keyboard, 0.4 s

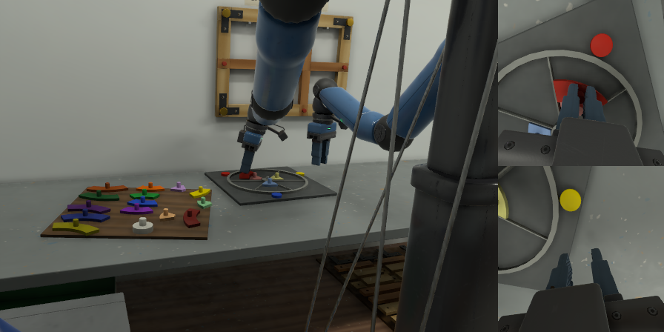R 240 332 1362, 0 100 0, 66 0 75, 28. L 4 363 1343, -20 98 3, 16 0 99, 10. Base. Camera 409, 1 26 97, 100 -4 0

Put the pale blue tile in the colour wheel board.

L> d1 f8 x10
